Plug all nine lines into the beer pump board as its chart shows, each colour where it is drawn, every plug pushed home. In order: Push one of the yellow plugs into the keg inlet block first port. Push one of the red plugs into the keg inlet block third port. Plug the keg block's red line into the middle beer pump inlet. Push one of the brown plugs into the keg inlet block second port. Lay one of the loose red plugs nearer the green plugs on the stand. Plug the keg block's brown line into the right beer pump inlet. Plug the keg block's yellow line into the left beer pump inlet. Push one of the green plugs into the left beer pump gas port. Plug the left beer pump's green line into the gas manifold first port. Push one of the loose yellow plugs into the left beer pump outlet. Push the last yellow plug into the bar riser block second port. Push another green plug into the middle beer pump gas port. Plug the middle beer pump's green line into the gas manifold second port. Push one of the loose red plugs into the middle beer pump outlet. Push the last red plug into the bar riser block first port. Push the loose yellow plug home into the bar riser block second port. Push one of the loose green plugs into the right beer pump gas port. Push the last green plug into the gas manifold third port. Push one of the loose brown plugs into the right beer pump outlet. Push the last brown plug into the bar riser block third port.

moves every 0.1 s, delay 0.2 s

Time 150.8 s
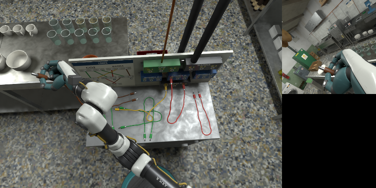C569 R418623309403518486485500599002t519534606i518558608m506545563r490543556l478542551e485686254

hold
hold
hold
hold
hold
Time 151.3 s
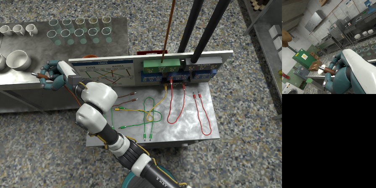C569 R418623309403518486485500599002t519534606i518558608m506545563r490543556l478542551e485686254

hold
hold
hold
hold
hold
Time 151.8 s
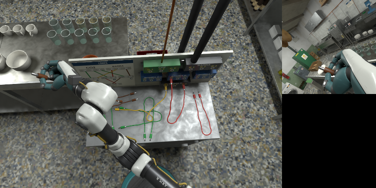C569 R418623309403518486485500599002t519534606i518558608m506545563r490543556l478542551e485686254

hold
hold
hold
hold
hold
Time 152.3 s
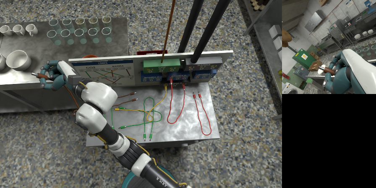C569 R418623309403518486485500599002t519534606i518558608m506545563r490543556l478542551e485686254

hold
hold
hold
hold
hold
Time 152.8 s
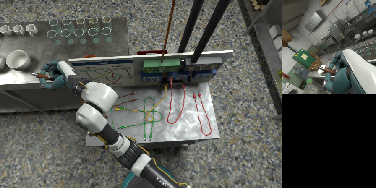C569 R418623309403518486485500599002t519534606i518558608m506545563r490543556l478542551e485686254

hold
hold
hold
hold
hold
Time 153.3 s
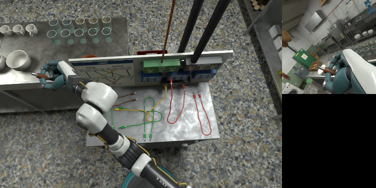C569 R418623309403518486485500599002t519534606i518558608m506545563r490543556l478542551e485686254

hold
hold
hold
hold
hold
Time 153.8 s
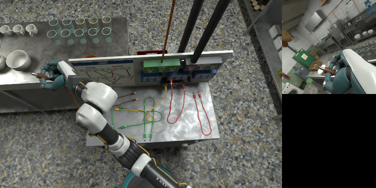C569 R418623309403518486485500599002t519534606i518558608m506545563r490543556l478542551e485686254

hold
hold
hold
hold
hold
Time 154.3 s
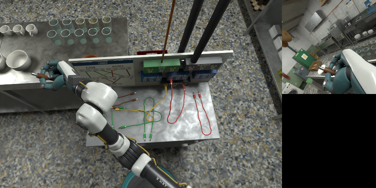C569 R418623309403518486485500599002t519534606i518558608m506545563r490543556l478542551e485686254

hold
hold
hold
hold
hold
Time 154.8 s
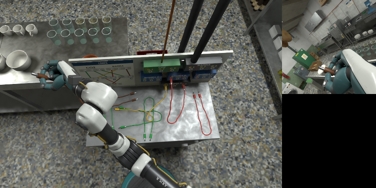C569 R418623309403518486485500599002t519534606i518558608m506545563r490543556l478542551e485686254

hold
hold
hold
hold
hold
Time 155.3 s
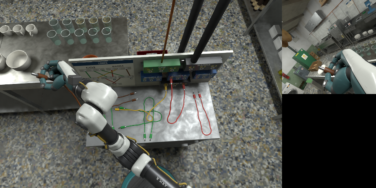C569 R418623309403518486485500599002t519534606i518558608m506545563r490543556l478542551e485686254

hold
hold
hold
hold
hold
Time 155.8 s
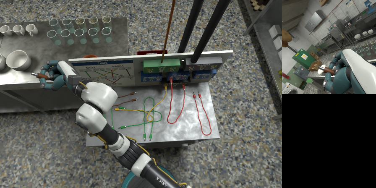C569 R418623309403518486485500599002t519534606i518558608m506545563r490543556l478542551e485686254

hold
hold
hold
hold
hold
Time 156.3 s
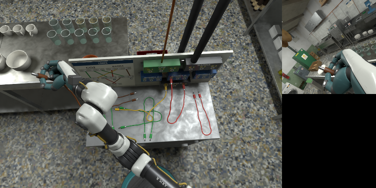C569 R418623309403518486485500599002t519534606i518558608m506545563r490543556l478542551e485686254

hold
hold
hold
hold
hold
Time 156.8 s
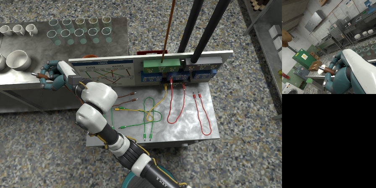C569 R418623309403518486485500599002t519534606i518558608m506545563r490543556l478542551e485686254

hold
hold
hold
hold
hold
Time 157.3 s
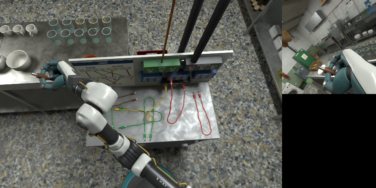C569 R418623309403518486485500599002t519534606i518558608m506545563r490543556l478542551e485686254

hold
hold
hold
hold
hold
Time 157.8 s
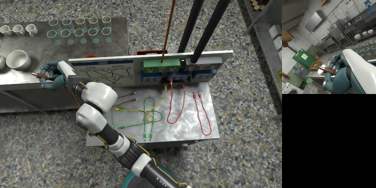C569 R418623309403518486485500599002t519534606i518558608m506545563r490543556l478542551e485686254

hold
hold
hold
hold
hold
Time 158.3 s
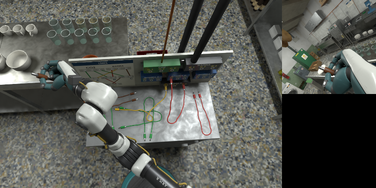C569 R418623309403518486485500599002t519534606i518558608m506545563r490543556l478542551e485686254

hold
hold
hold
hold
hold
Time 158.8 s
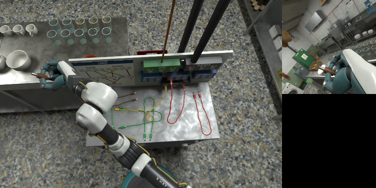C569 R418623309403518486485500599002t519534606i518558608m506545563r490543556l478542551e485686254

hold
hold
hold
hold
R505505498499501499500
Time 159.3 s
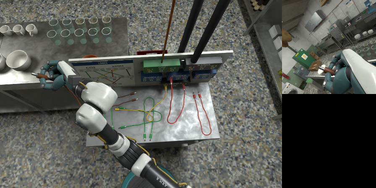C569 R418623309403518486485500599002t519534606i518558608m506545563r490543556l478542551e485686254

R511512499498501499500
R516518500497502498500
R518518500497502498500
R515515500497503498500
R512512500498502498500
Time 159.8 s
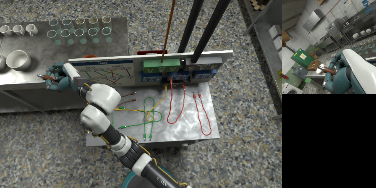C569 R422629309403519487487503599002t519534606i518558608m506545563r490543556l478542551e487691254

R512512499498502498500
R516516498498502498500
R520520497497503497500
R524524498497504497500
R524524498497504496500
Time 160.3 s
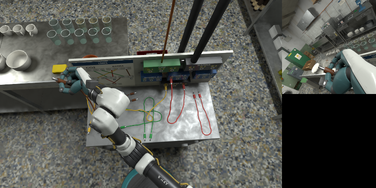C569 R430637310403522490492508599002t519534606i518558608m506545563r490543556l478542551e491698255

R522522498497504496500
R519518497497504497500
R517516498497504497500
R517515498498504497500
R516514499498504497500
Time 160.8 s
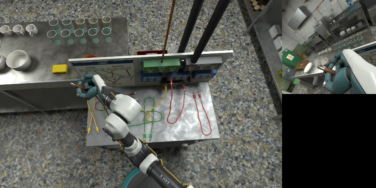C569 R440649310404526496499513599002t518534606i518558608m506545563r490543556l478542551e496707254

R515514499498503497500
R514512499498503497500
R513510498499503498500
R510507497499503498500
R508506497
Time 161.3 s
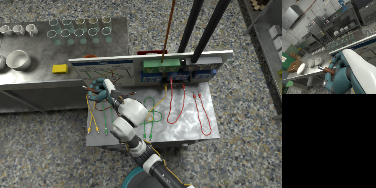C569 R448656311405531501506517598002t518534606i518558608m506545563r490543556l478542551e500712254

R508505498499502499500
R509506498499502499500
R509506498499502498500
hold
R502500498500501499500
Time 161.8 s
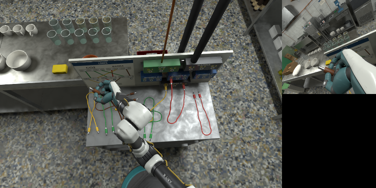C569 R453660311405532504510518598002t518534606i518558608m506545563r490543556l478542551e503715254

hold
hold
hold
hold
hold
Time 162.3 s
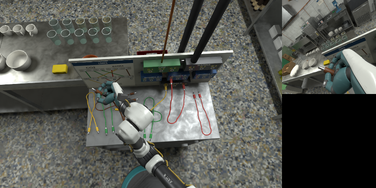C569 R454661311406534505512518598002t518534606i518558608m506545563r490543556l478542551e503715254

R500497499
hold
hold
hold
R513508498499503498500
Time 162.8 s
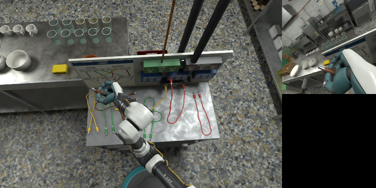C569 R454661311406534505512518598002t518534606i518558608m506545563r490543556l478542551e503715254

R526519499498507496500
R541530501497512494500
R549534503497515492500
R556535505498518490500
R559534506500519488500
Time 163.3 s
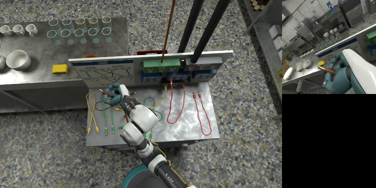C569 R465670312409539514523520595002t518534606i518558608m506545563r490543556l478542551e513723254

R561532507502519486500
R562530507504518483500t503522486
R561529506506513479500
R558529505507508475500
R549533506504502472500
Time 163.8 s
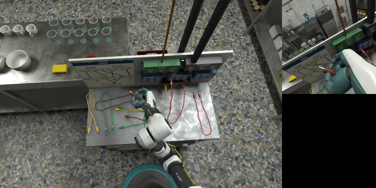C569 R495687317428557541554509584002t519534606i518558608m506545563r490543556l478542551e540733254

R541538508499498471500
R538545513492500474500
R539547518488505478500
R543546522486513483500
R549543523485519487500
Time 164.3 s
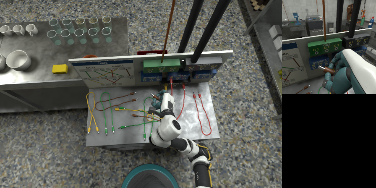C569 R520707322460582542555485582002t519534606i518558608m506545563r490543556l478542551e579725255

R553538523486524491500
R556534522488527493500
R556533520490529496500
R555534518492530499500
R551538516494530503500
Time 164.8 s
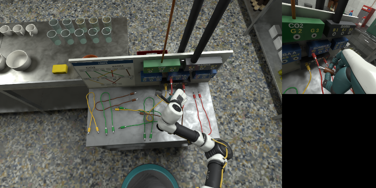C569 R546728333488595529578491561002t519534606i518558608m506545563r490543556l478542551e590715257

R543543516496528508500
R527551515498524515500
R512557516501521521500
R495556515503516524500
R485551515505512525500
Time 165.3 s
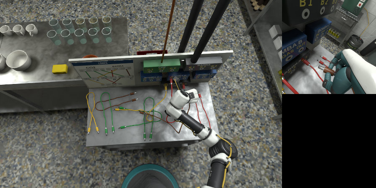C569 R566750342487596526598507521002t519534606i518558608m506545563r490543556l478542551e592715257

R478542516506508524500
R476536516506506521500
R478527518505504516500
R482521517503502511500
R488511512502500506500
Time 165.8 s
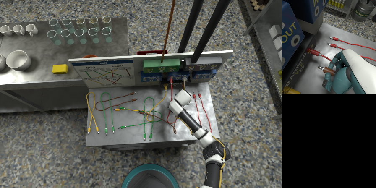C569 R557774351457582537589545505002t519534606i518558608m506545563r490543556l478542551e583722255

hold
R497498501501500501500
hold
hold
hold
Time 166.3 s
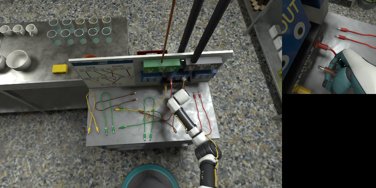C569 R554777354453579539587550504002t519534606i518558608m506545563r490543556l478542551e579724256

R496498509504499500500
R494498516506499500500
R495498514505499500500
R497498506503500500500
R499498501
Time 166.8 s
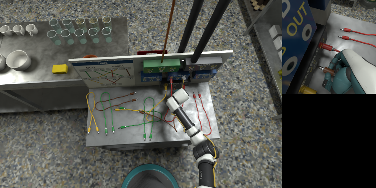C569 R553777359452577543586550507002t519534606i518558608m506545563r490543556l478542551e575725257

R500498501
R500497503
R499497504
R499497504
hold
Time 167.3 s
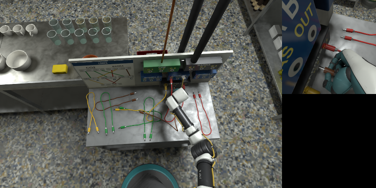C569 R553777360452576544586550507002t518534606i518558608m506545563r490543556l478542551e574725258

hold
hold
hold
hold
R499497500
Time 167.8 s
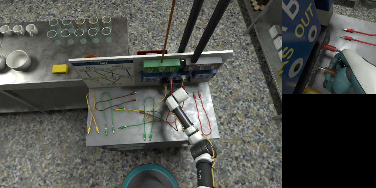C569 R553777360452576544586550507002t518534606i518558608m506545563r490543556l478542551e574725258

R499497496
R499498495
R499498494
hold
hold
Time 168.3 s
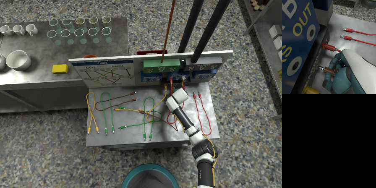C569 R553777359452576544586550508002t519534606i518558608m506545563r490543556l478542551e576725257

hold
hold
hold
R500498499
hold
R501497500
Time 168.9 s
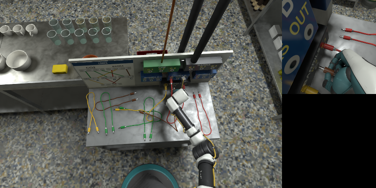C569 R553776359452576544586550508002t519534606i518558608m506545563r490543556l478542551e576725257

R502496500
R501496500
R500497500
R499498501
R499498502
R499497503
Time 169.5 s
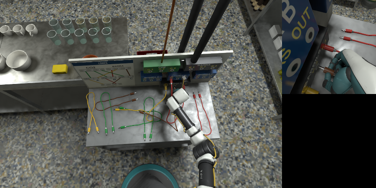C569 R554776360452576544586550508002t519534606i518558608m506545563r490543556l478542551e576725257

R499497504
R500498502
hold
R500498499500500500500
hold
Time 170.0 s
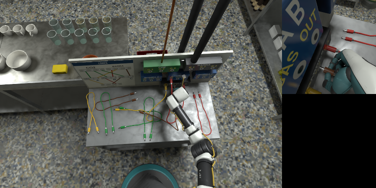C569 R553776361452576544586550508002t519534606i518558608m506545563r490543556l478542551e574725258

hold
R500497500
R500496502
R500496503500501500500
R500496505
R499496507500502500500
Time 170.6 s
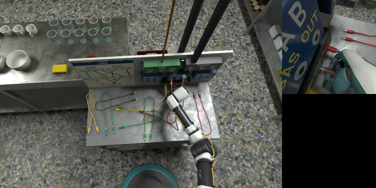C569 R554776361452576544586550507002t519534606i518558608m506545563r490543556l478542551e574724259

R498495510499503500500
R497495511498503500500
R497494512499503500500
R497494514499503500500
R497495515
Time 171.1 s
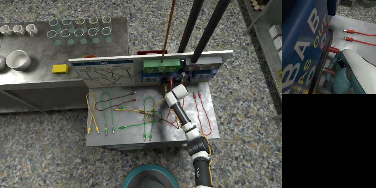C569 R553775364454577544586550502002t517534606i518558608m506545563r490543556l478542551e568723262

R497495514
hold
R498496506502498500500
R499496500503497500500
R499497498502496500500t505522486i506476483
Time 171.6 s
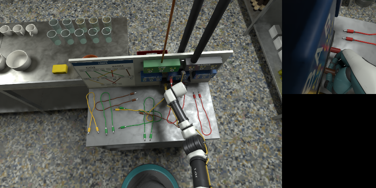C569 R553775365455578544586550499002t516535605i518558608m506545563r490543556l478542551e564722264

R499496498
R499496499501498500500
hold
hold
Rt503522486
